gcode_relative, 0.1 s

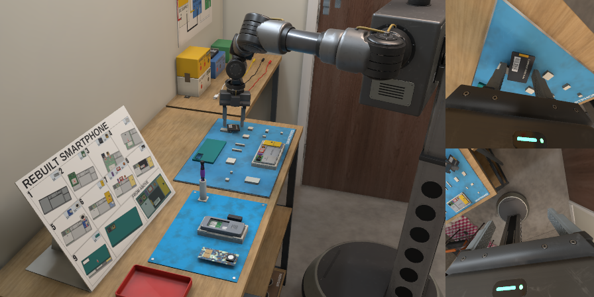R 376 -204 1234, 0 0 -100, 0 -100 0, 110. L 591 127 851, -3 14 -99, -84 -55 -5, 53. Camera -197 1481 1644, 45 -74 -50, -85 -53 0

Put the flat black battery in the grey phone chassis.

T2 G91 G1 X0.4 Y0.6 Z-0.6 A0.0 B0.0 C0.0 S42.2
